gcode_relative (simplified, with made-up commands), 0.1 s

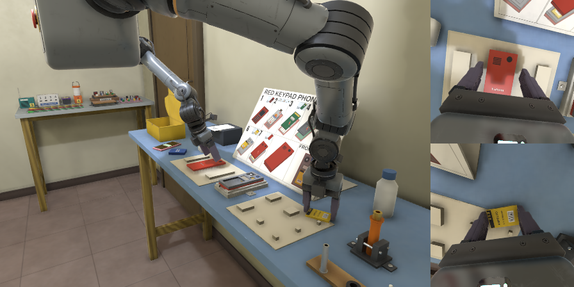R 519 -272 949, 15 10 -98, 44 -90 -2, 64. L 454 239 976, 42 -1 -91, -1 -100 1, 79. Base. Camera -99 -756 1382, 47 83 -30, 86 -50 -2

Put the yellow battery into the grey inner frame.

T1 G91 G1 X-0.9 Y2.2 Z6.8 A0.0 B0.0 C-1.0 S58.2
